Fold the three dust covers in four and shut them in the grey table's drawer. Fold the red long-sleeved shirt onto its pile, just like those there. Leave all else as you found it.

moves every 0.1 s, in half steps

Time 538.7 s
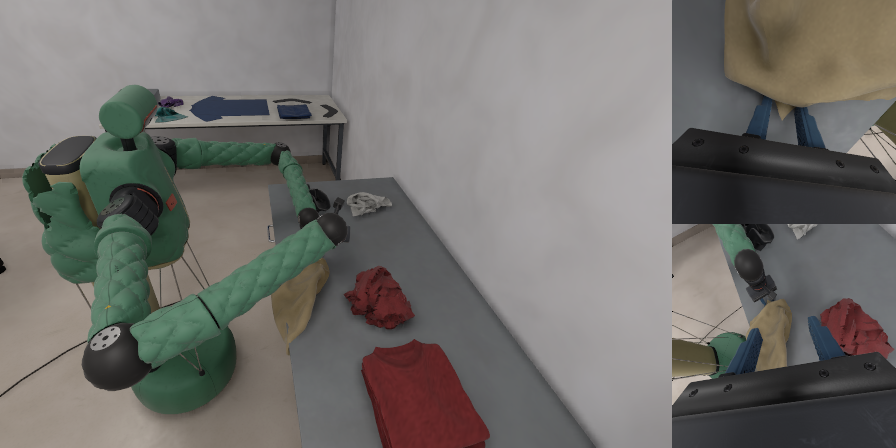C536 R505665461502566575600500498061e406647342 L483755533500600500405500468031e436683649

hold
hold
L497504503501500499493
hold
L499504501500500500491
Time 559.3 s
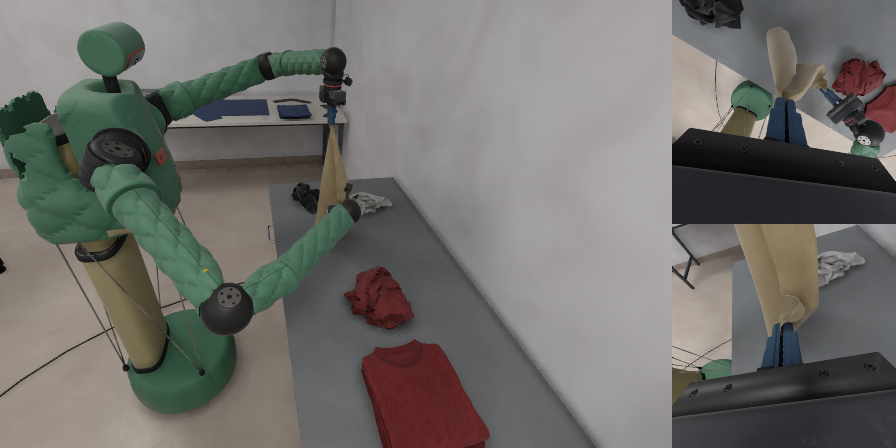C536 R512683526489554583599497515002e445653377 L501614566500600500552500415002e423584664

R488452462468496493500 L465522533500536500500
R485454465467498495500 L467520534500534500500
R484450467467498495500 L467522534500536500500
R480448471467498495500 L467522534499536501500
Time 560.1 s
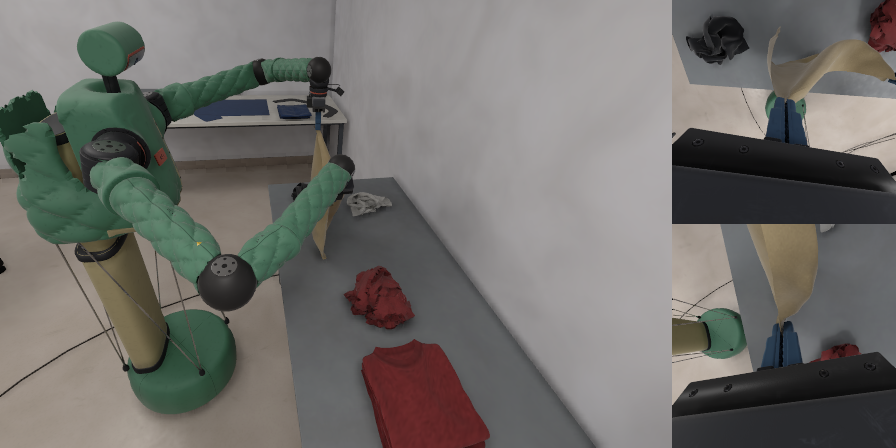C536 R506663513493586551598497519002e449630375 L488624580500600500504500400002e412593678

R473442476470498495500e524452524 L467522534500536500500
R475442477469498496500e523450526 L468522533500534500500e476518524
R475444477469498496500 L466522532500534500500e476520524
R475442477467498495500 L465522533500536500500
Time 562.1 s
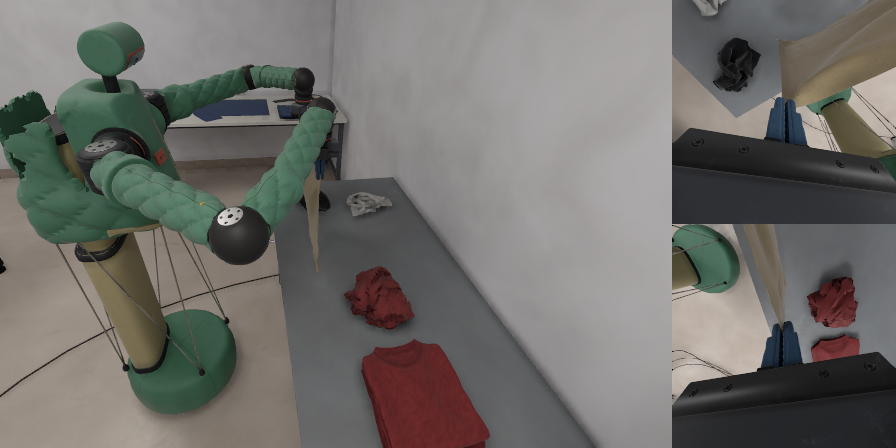C536 R494636500500600501598500522002e456606382 L473636595500600500447500415002e396603693

R484502497 L484502497
R470506492 L470506495
R453512487e489504485 L451512491
R440516484 L438516488
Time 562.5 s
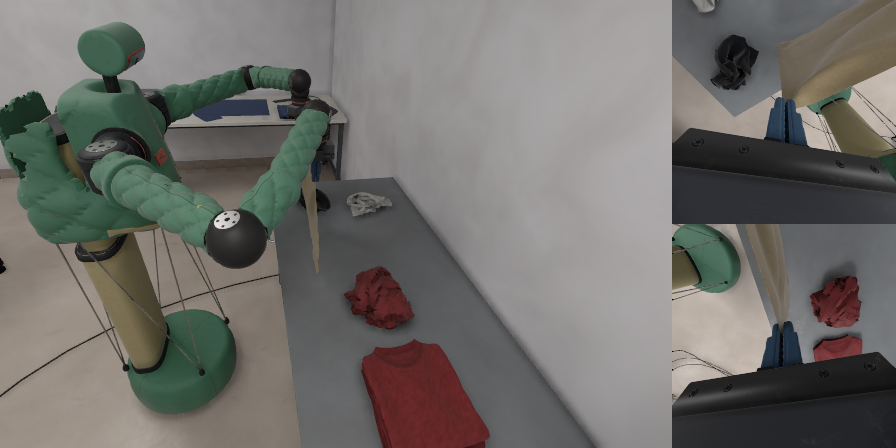C536 R489638499500600501598500521002e453607380 L468638594500600500448500415002e394604695

R434520484 L433522485
R437524484 L437526487e486512509
R447530487 L447532487
R460536491 L461534489
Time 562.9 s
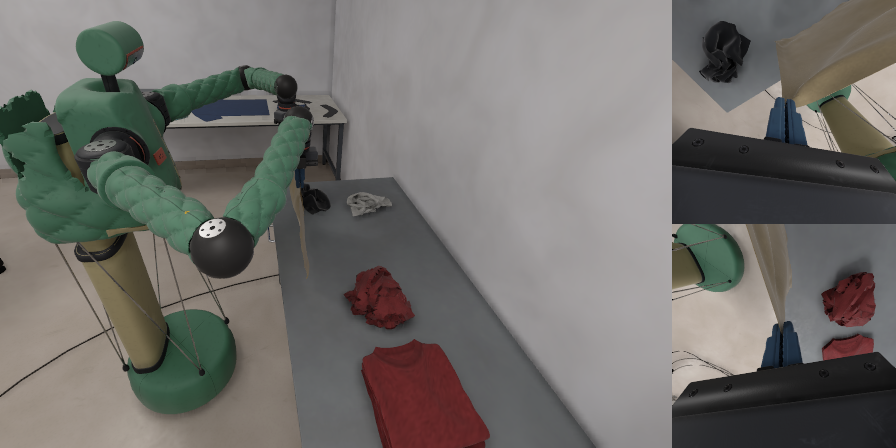C536 R477643496500600501598499522002e449608374 L455643591501600500447500415002e389606697

R493536499 L493536499
R526532507 L525532509
R547530513 L549532514
R556530515 L557530514
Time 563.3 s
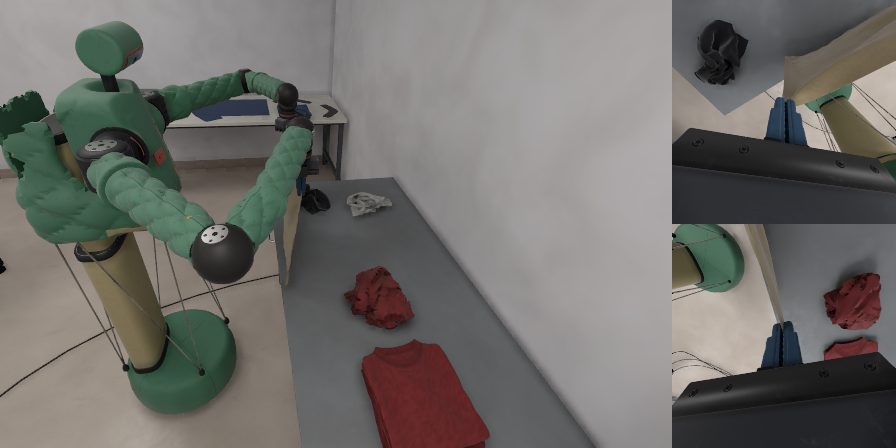C536 R480651496499600501598501522002e450612375 L459651592500600500448500415002e390610697

R559528515 L557528514
R555528514e523510528 L555526514
R553528513 L555528514e525512484
R554528511 L555530514
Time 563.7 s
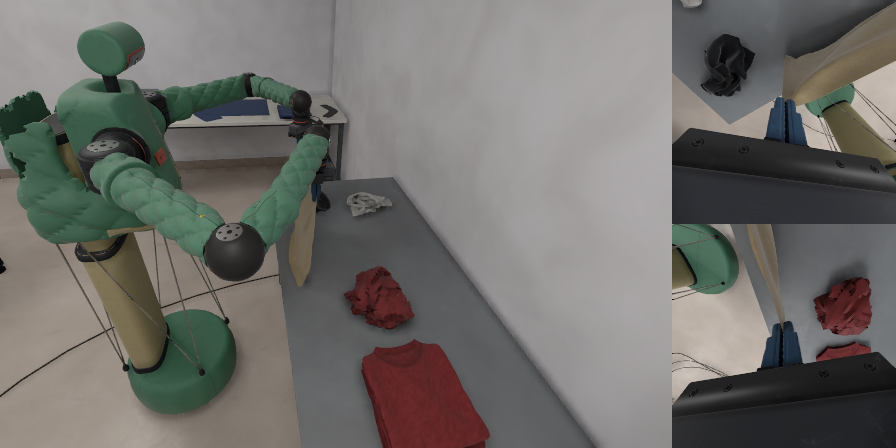C536 R493657499499600501598500521002e454614379 L471658595500600500447500415002e394613695

R552536511 L552534511
R550542513 L549540511
R547546513e523518534 L546546512
R545546513 L546548512
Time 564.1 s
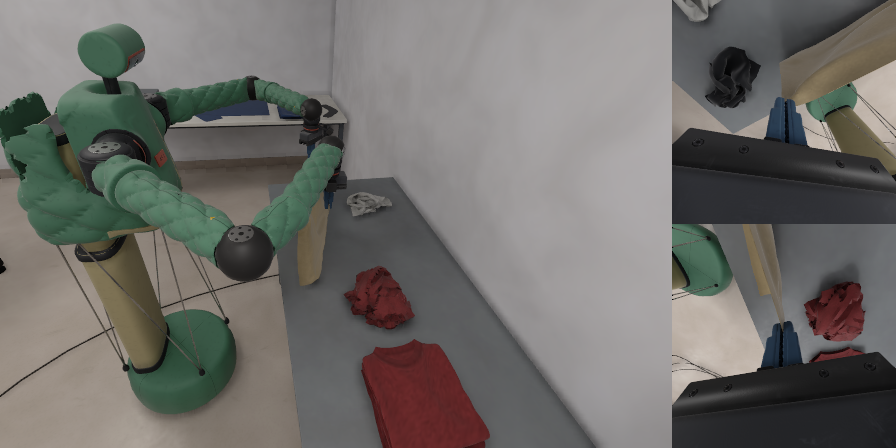C536 R504666501499600500598501521002e457619384 L482666597500600500448500415002e398616692

R545546513500498497500 L546548512
R543548509 L543548512
R546546512 L546546512
R546546512 L546546512
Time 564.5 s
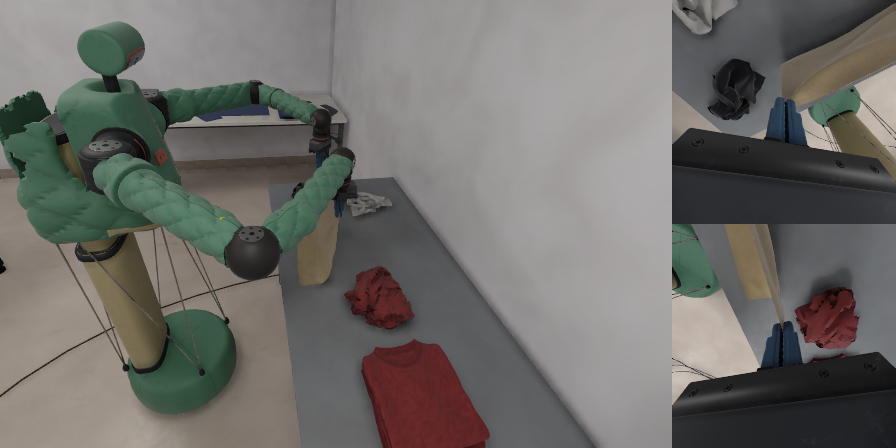C536 R513676504500600500598500522002e460623389 L492676600500600500448500415002e402620689

R546546512 L546548512
R544546510e520522537 L543546512
R546546512e522522541 L544546510
R544544510e521522540 L544546510
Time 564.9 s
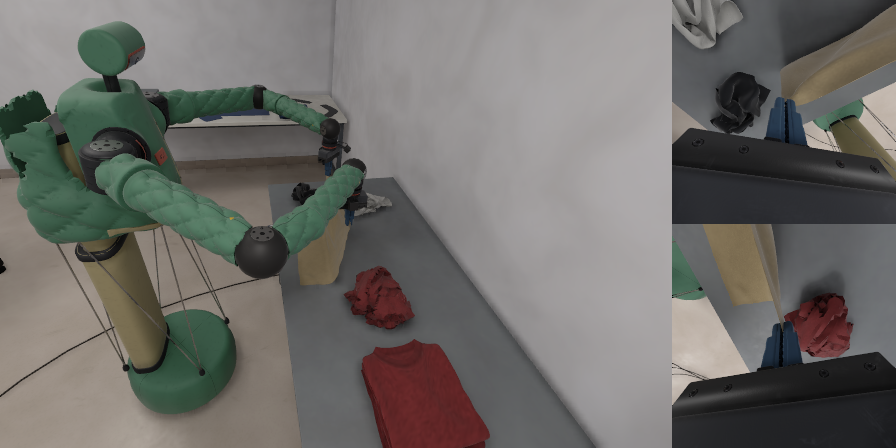C536 R524687506500600500598500522002e463626394 L502687602500600500448500415002e406625686

R543546512e521528543 L544546510
R544546510e522526547 L546544512
R546546512 L546544512
R546546512 L546548512
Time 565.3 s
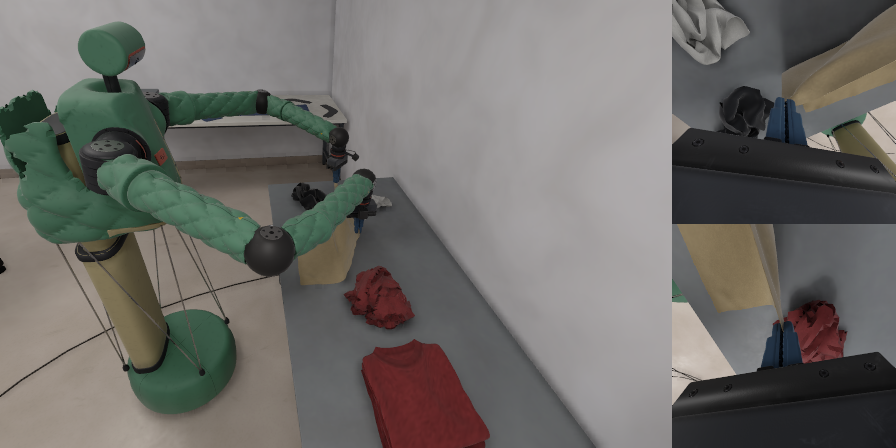C536 R533697508500600500598500522002e466630400 L512697604500600500448500415002e411629681

R544546510 L544546510
R544546510 L543546512
R546544512 L544546510
R545544513 L544546510
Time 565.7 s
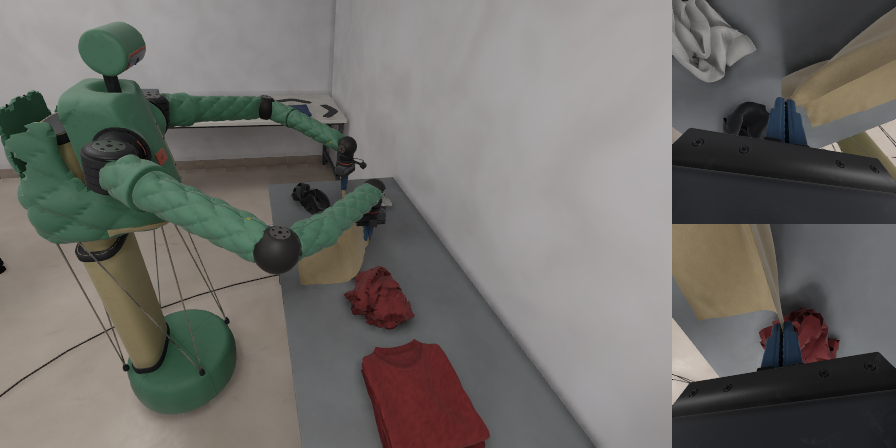C536 R543707511500600500598500522002e469635408 L522707606500600500447500415002e416634676

R544546510e522528563 L546544512
R544546510e519524560 L545544513
R546544512e519526565 L544546510
R543544512 L544544510
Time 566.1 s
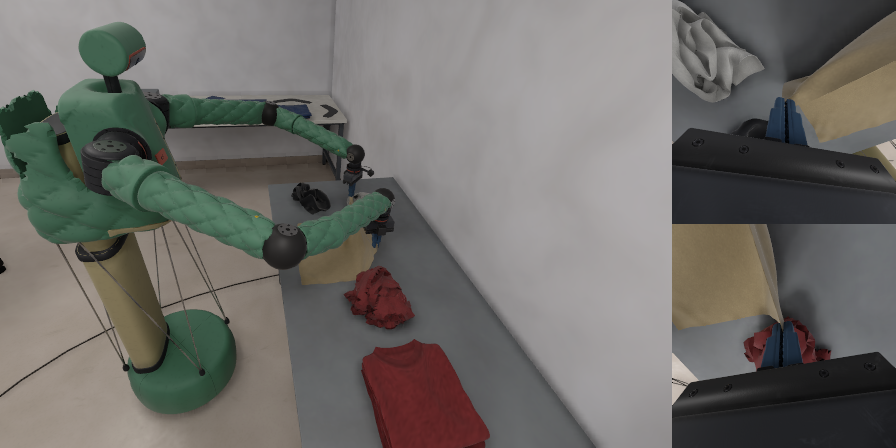C536 R553717513500600500597500522002e472639416 L532717609500600500448499415002e421639669

R536534508 L536534508
R524526506 L526524507
R512510505 L511512502
hold
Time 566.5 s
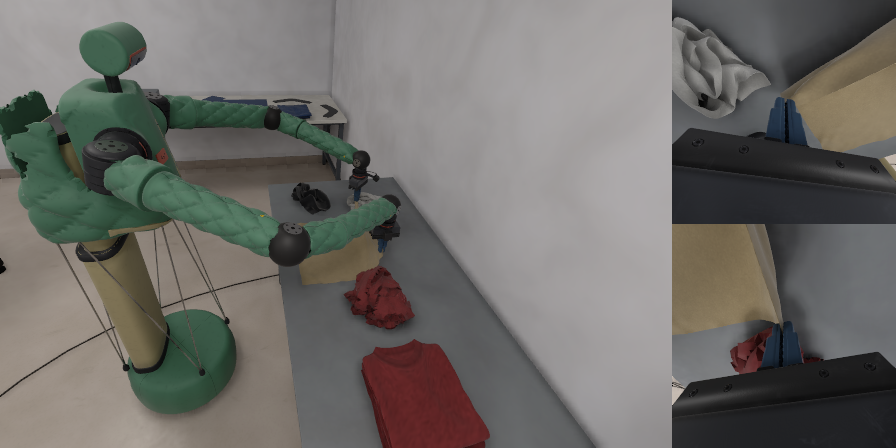C536 R559724514500600500597500522002e473643422 L538724610500600500447500415002e424642664

hold
hold
hold
hold
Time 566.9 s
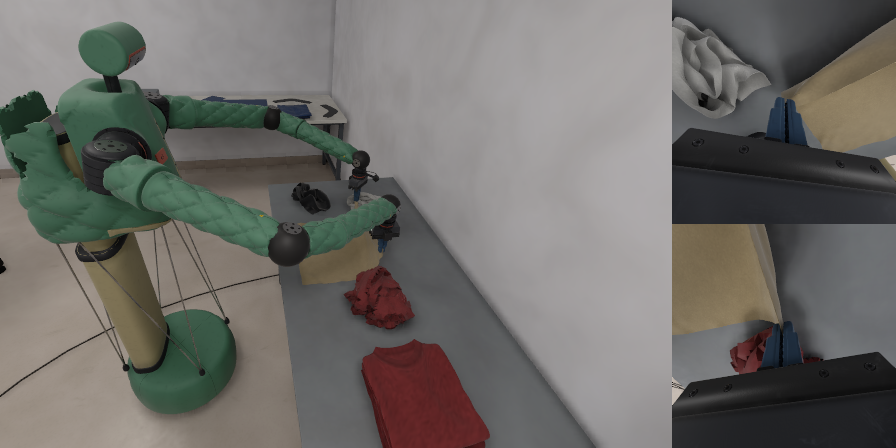C536 R559723514500600500597500522002e473643422 L538723610500600500447500415002e424642664

R500498500
R501496499 L499498499
hold
hold
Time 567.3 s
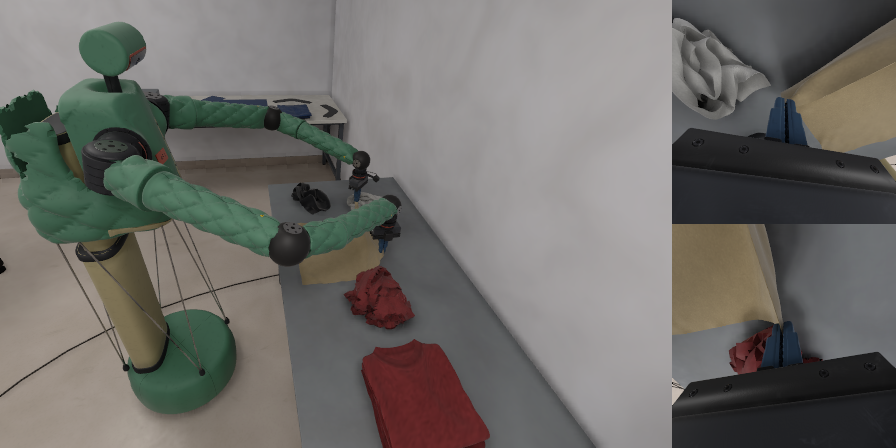C536 R560724514500600500597500522002e473643422 L538724610500600500448500415002e424642664

hold
hold
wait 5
R484490497500500497500 L486488498
R468482493501500496500 L470480495
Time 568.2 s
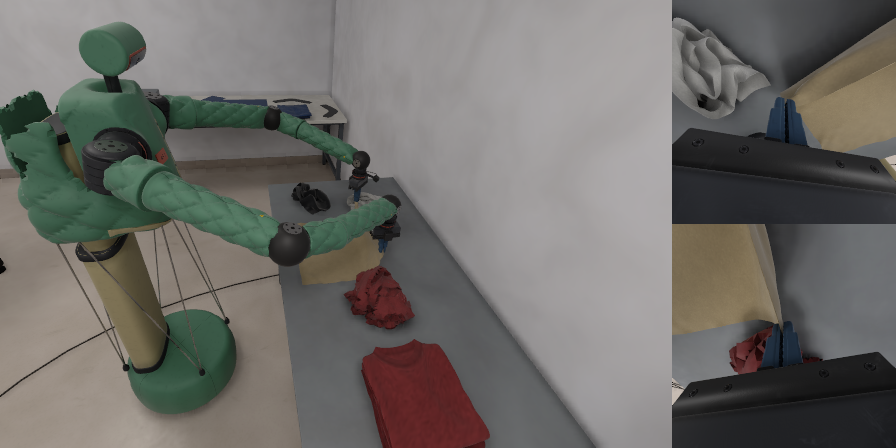C536 R559723514501600500598499522002e473643421 L537723610500600500447500415002e424642665

R451470489502500491500 L454470491
R440464486504500490500e488490460 L443464486
R433464485502500489500 L437462487
R433468485502500489500 L437466487
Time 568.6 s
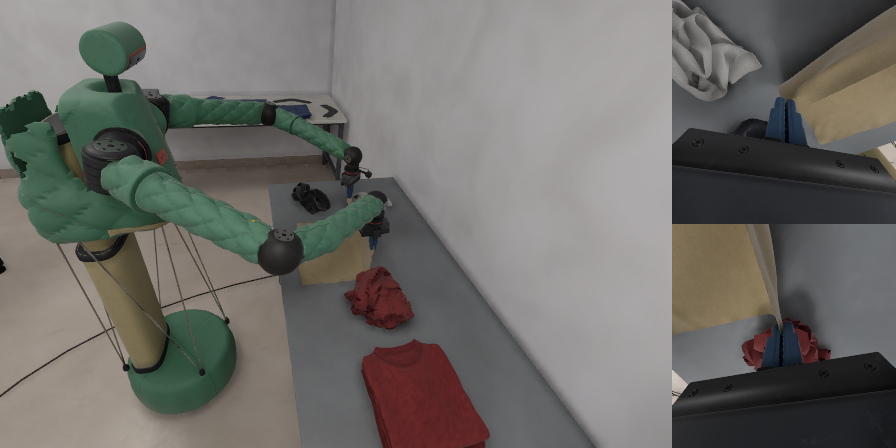C536 R548717511508600502597491522002e469639409 L527717607501600500448500415002e418639672

R434478487502500491500 L438476488
R435484485504500490500 L438486488500502500500
R433492485504500487500e479500460 L437496487500502497500
R433500485503500484500 L437502487501500496500
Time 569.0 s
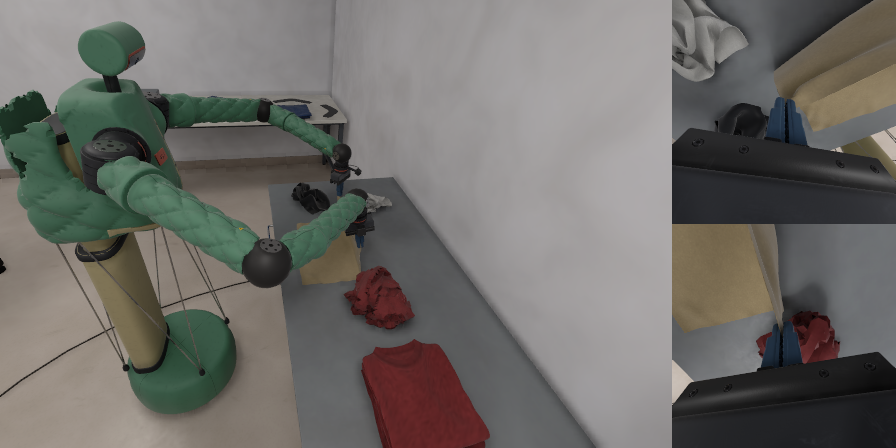C536 R535714508516599504596483522002e463638397 L514714605502600500447501415002e412638679

R430508486503500481500 L434510487503500494500e478506518
R431516484503500481500 L434518487501500493500e476510518
R433522485505500483500 L434526487501500493500e478514515
R434526487505500483500 L438528488501500493500
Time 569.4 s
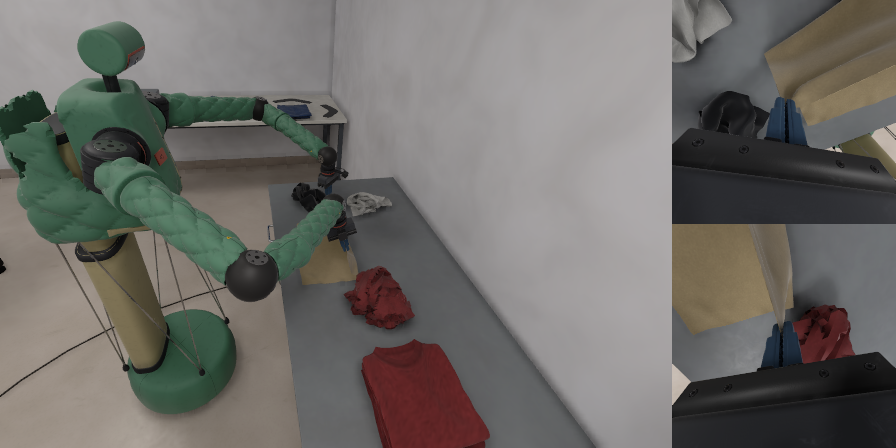C536 R521717505529595507593470521002e457640387 L501718602507600501447505415002e405639685

R437532487505500483500 L441532488501500493500
R438534488505500483500e476524476 L441536488503500494500
R440538486503500484500 L443540489503500494500
R441540488502500489500 L447542487501500496500
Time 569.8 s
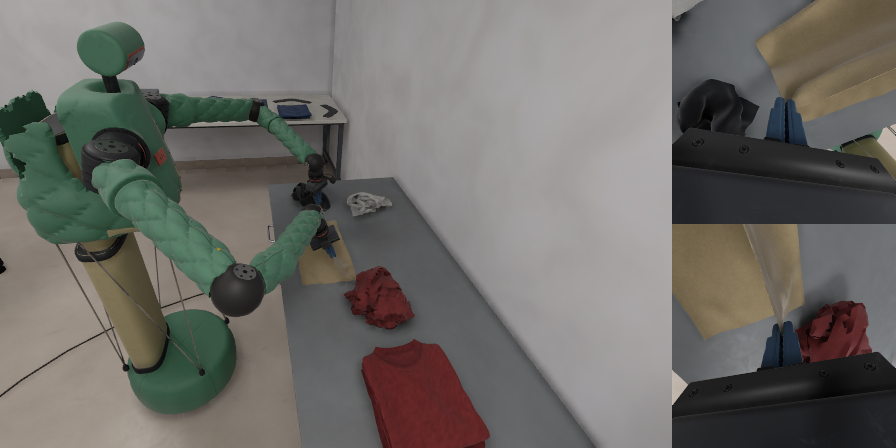C536 R509724503540591509589459520002e450644380 L490725599511599503448509415002e399642688

R441548488502500489500 L447548490500500494500
R444548488502500489500e465562485 L450548490500500494500
R446548489502500489500e454582483 L450550490501500496500
R447550487502500489500e445590483 L451548489503500494500
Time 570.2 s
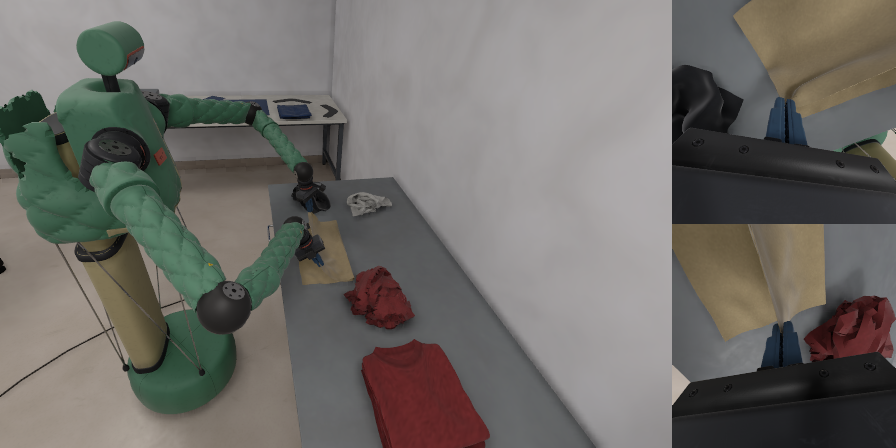C536 R497734500547588511586452519002e442655375 L480735597515599503448510415002e394647690

R447552487504500487500e440590484 L450550490503500494500
R450548487504500487500e438584485 L454546491501502493500
R456542490502500489500e444574490 L458542492
R466530493e456558495 L470530495500500497500
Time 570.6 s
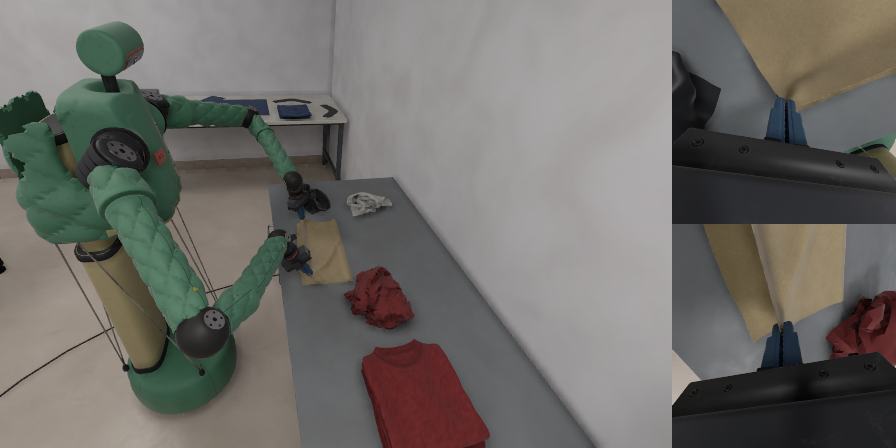C536 R487745498554583513581445518002e429672371 L471745595519598504448514416002e390653691

R484514497501500496500e477532501 L484514497
hold
hold
hold
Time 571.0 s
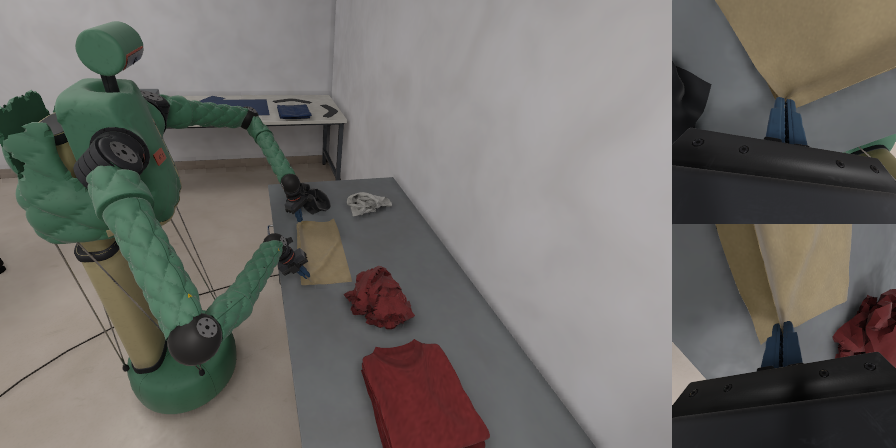C536 R486747497555582513580443518002e426675370 L469748595519598504448513415002e390654691

R497496500 L497496500501500499500
hold
L497498500
R497502500e499512507 L497504500
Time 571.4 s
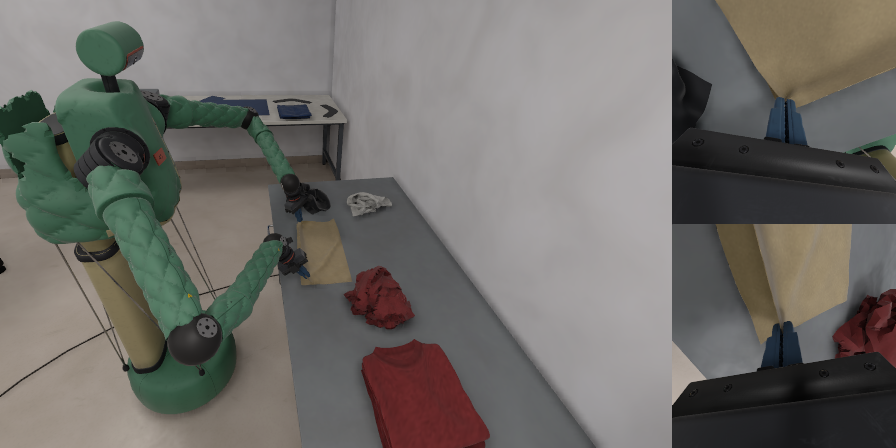C536 R485747497555582513581443518002e426675370 L469747595520598504449514415002e390654691

R496508499e491522508 L497510500
R493514499e488526508 L496516502
R493518499e486528509 L496518502
R494516500e486528509 L496518502
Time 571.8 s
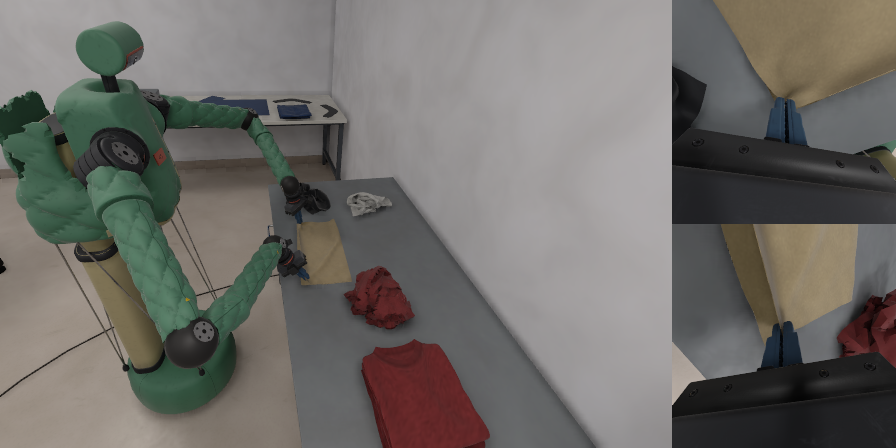C536 R485750497555583513581444518002e423679371 L468751595520598504449514415002e390656691

R493510499499500499516e488524508 L497512500500500500522
R496504499e495516506
L497500500
hold
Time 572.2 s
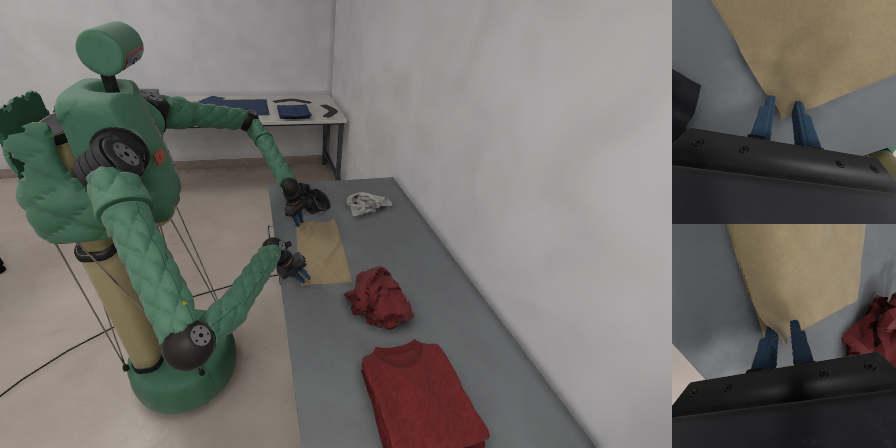C536 R484752497555582513580443518018e421682371 L468753595519598504449514415024e390657690

hold
R497496500
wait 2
R496496499 L497494500
R486484498e490510499 L493478502
R473468494e474518493 L489458503500502500500
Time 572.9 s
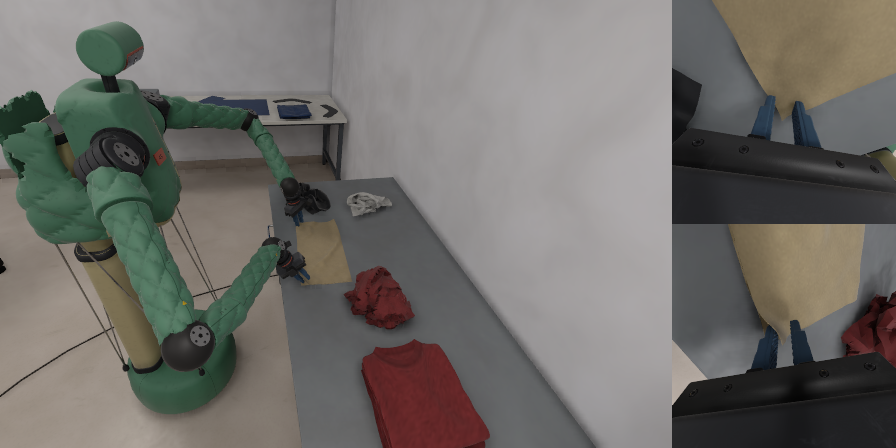C536 R483751497555582512580443518018e420683370 L468752595519598504449514415024e389656691

R463452494499496501500e465522491 L482440505500508500500
R463444494496490504505e477510490 L479434508501514501505
R479448503492482506500e505490497 L482440508503524503500
R496454507488476511504 L488452508504532504508
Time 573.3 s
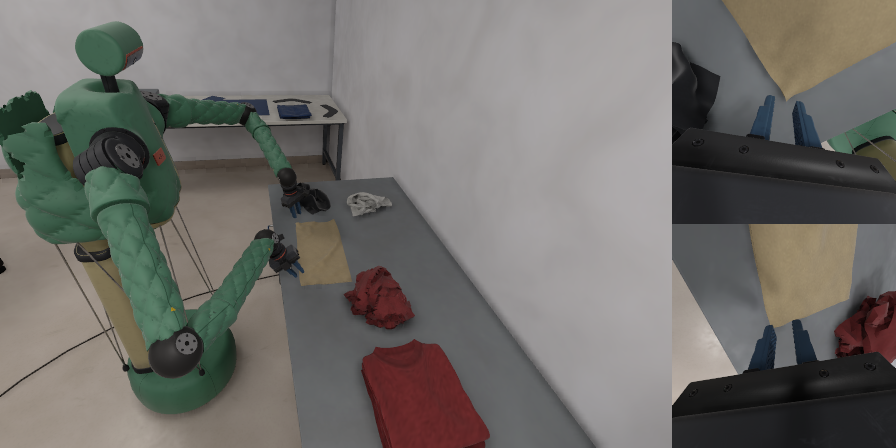C536 R477741496552584514580446525023e415683367 L464739596519598503440515421029e387649695

R508460509487472512500 L491462510506536505500
R509460508487470512503 L489464509506534505500
R506458508487470512500 L488458508504536504500
R506456508487470512504 L485458508504536504505
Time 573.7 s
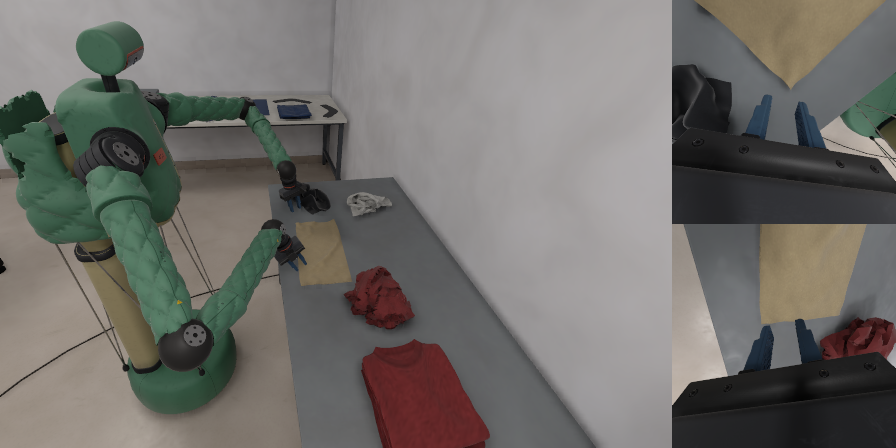C536 R479733498542590515577456546030e422677368 L463732598517599503422515439032e385643697

R505458510485472511500 L486458509504536504500e502464507
R506456508485472511503 L485460508504536504503
R506458508487470512500e542472519 L489460509504536504500
R507456507487470512504 L488460508504536504503
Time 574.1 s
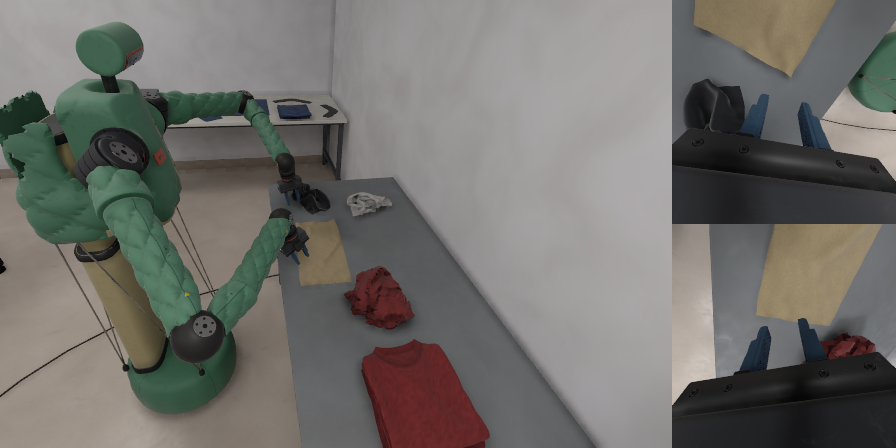C536 R480725499531594513569468565037e429672371 L460724600515599502409515462040e384635699

R506458508487472512500 L488460508504534504500
R505458507487472512504 L488460508504534504503
R505458507487472512500 L488460508504534504500
R506456505487470512503 L488458508504536504503
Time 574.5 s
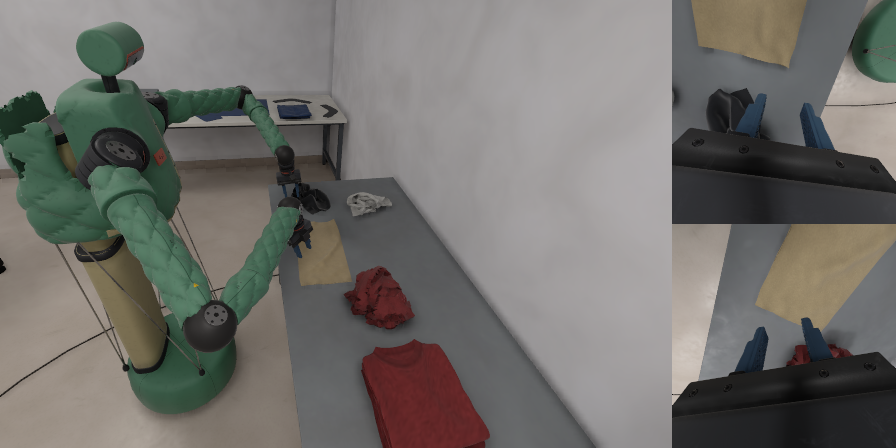C536 R482717501521597510556480581045e436667374 L459716601513599501402513486046e382630701

R506456505487470512500 L488460508506536505500
R506458505488472511500 L488462508504534504500
R506466505489478509500 L489468506504528504500
R503474503492484506500 L492474506503520503500e504484498
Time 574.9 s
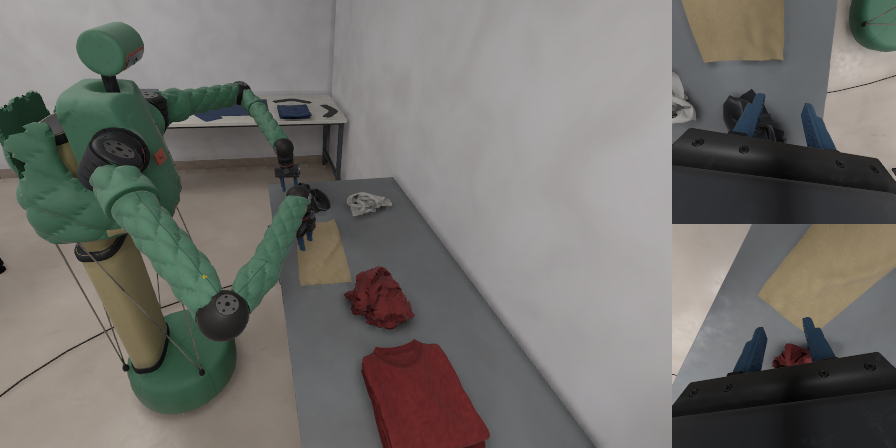C536 R484709502512599504540491591048e442663379 L456709603510599502401510510049e380625703

R500484500495492503500 L495486503501512501500e510486495
R499492499499496501503e509496508 Le507496495
R497498500
hold
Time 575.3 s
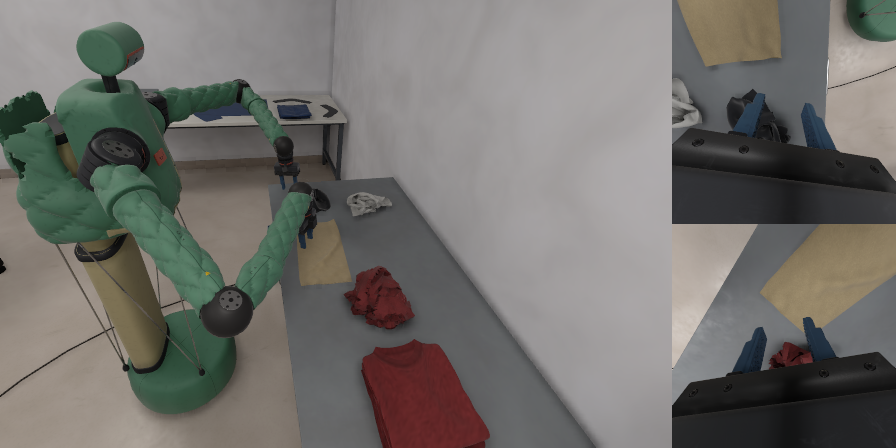C536 R484707502510599503536494593051e444661380 L456708603510599502402509515049e380624703

hold
L499496499
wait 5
R497498497
hold
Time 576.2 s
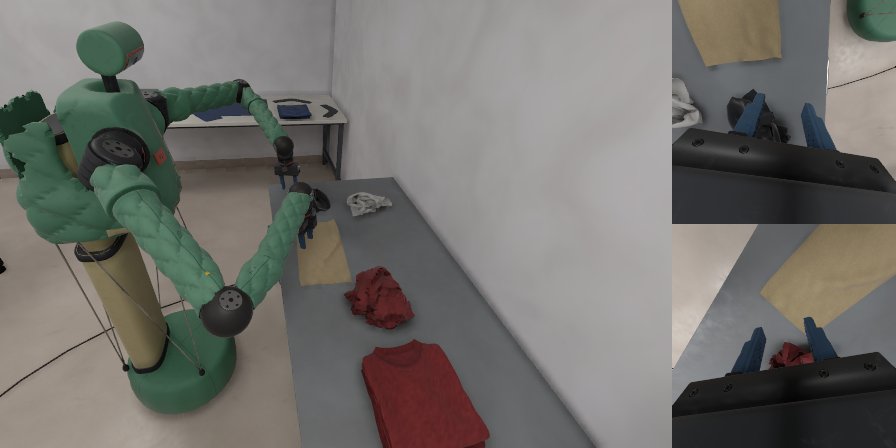C536 R484707502510599503537494593051e444661380 L456708603510599502402509515049e380624703

hold
hold
B497501500
B487505500
B474511501
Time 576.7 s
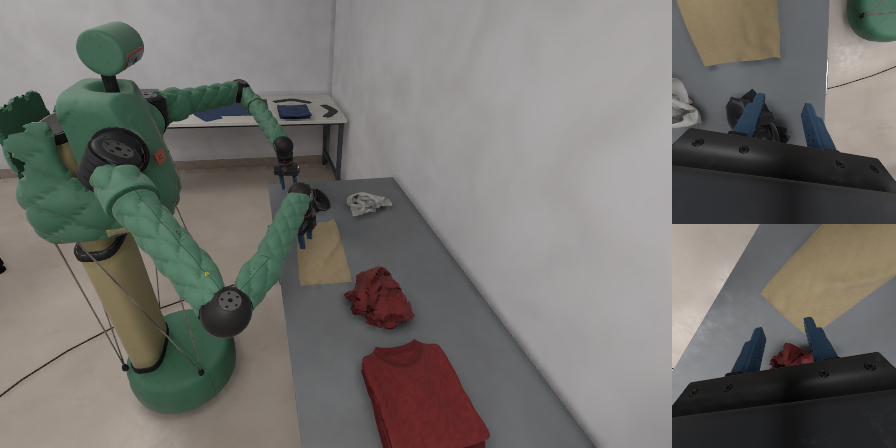C536 R483708502509600503537494593051e441661380 L455708603509600502402509515049e378623703

B460517501
B451520501
B443522502
B442523502
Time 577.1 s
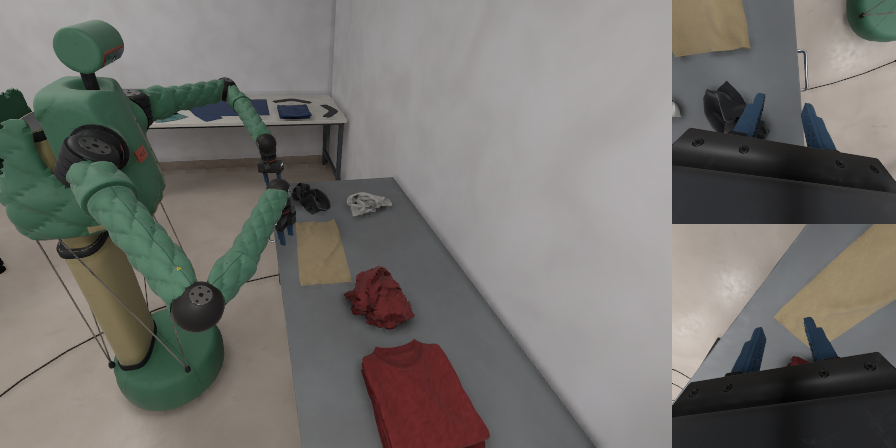C536 R461707506510599503536494593051e422661383 L433707608510599502402510514049e356623707

B444523501
B453520501
B462516501
B474511501
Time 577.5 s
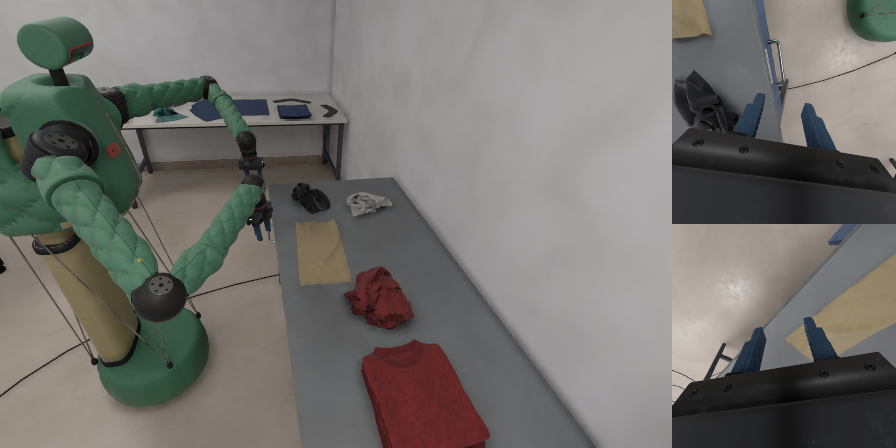C536 R440707511510599503536494593051e401661388 L412707612510599502401510514049e336624710

hold
hold
hold
hold
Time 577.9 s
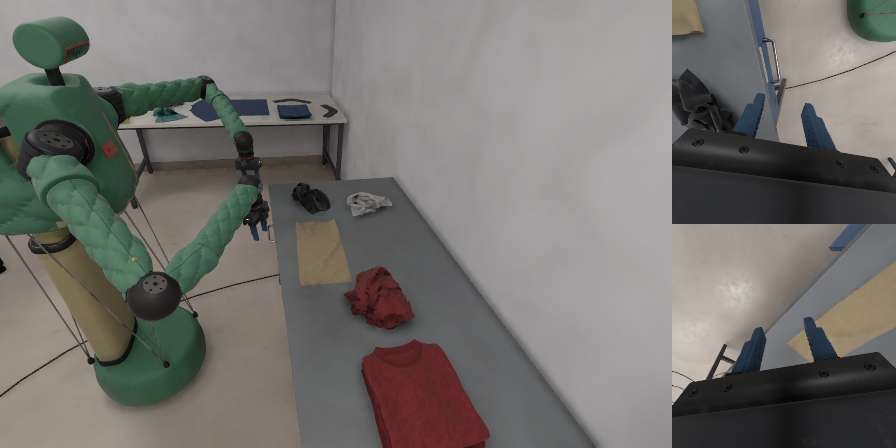C536 R438708511510599503536494593051e398661389 L410708613510600502401509514049e333624711

hold
L492494500
R494500500 L494500500
R500512500e505518510 L499512499e510518495
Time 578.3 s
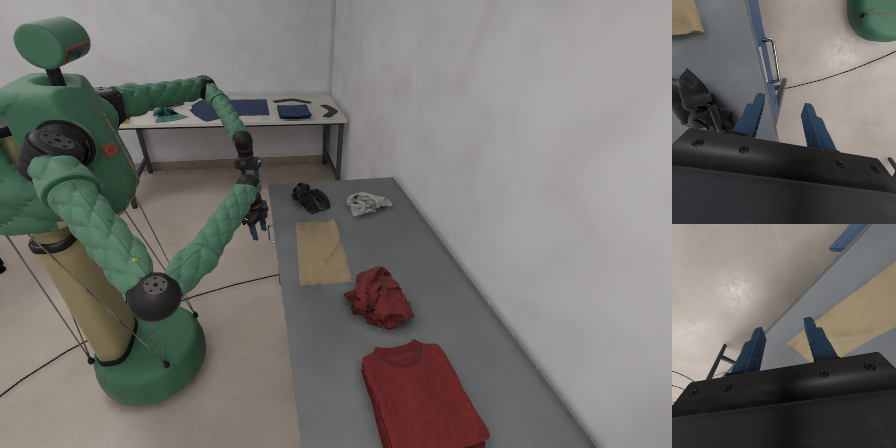C536 R437707511510599503536494593051e398661388 L409708613510599502401510514049e332624711

R501528499e506534508 L501526499e510532495
R501542499e505548507 L501542499e508546497
R499550499e503552505 L499550499e508552497
R497554500e502554507 L496554499e507556495
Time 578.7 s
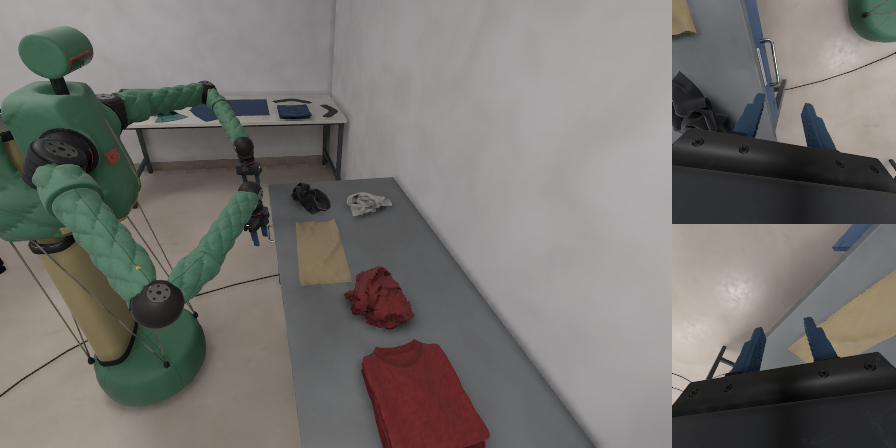C536 R438716511510599503536494593051e398669388 L410716612510600502401509514049e332631711

R496548499e502552507 L496548499e507552495
R497542500e503548508 L497542500e508548497
R497540500e505546507 L497540500e508546497
R497542500e505548507 L499542499e508548497
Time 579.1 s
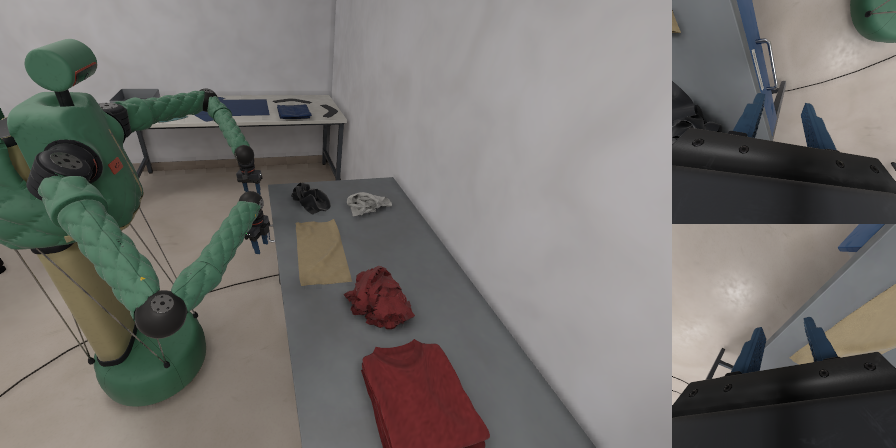C536 R438726511510599503536494593051e398678389 L409726612510599502401510514049e332641711

R499544499e505550507 L500544500e508550497
R500542500e505550507 L500542500e508548497
R499544499e505552507 L497544500e507550495
R497544500e503552505 L497546500e507552495
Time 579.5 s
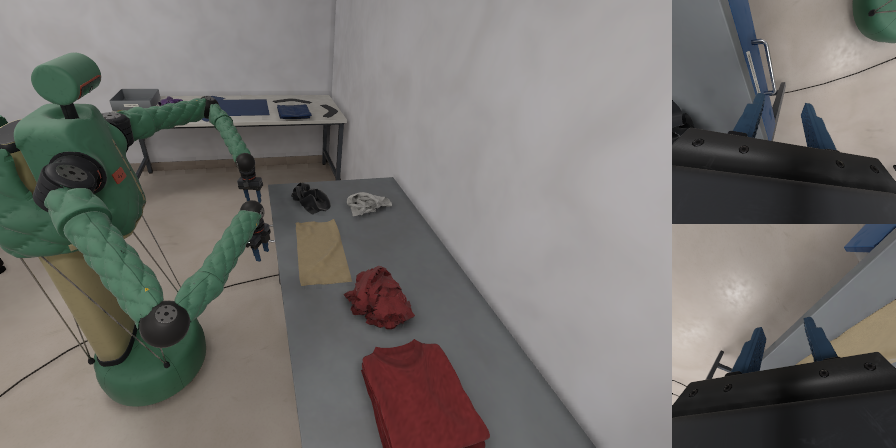C536 R438736511510599503536494593051e398688389 L409736612510599502401509514049e333650711

R499540499e503548505 L499540499e507548495
R499532499e505544507 L499530499e507542495
R499518499e506532505 L499518499e505530497
hold
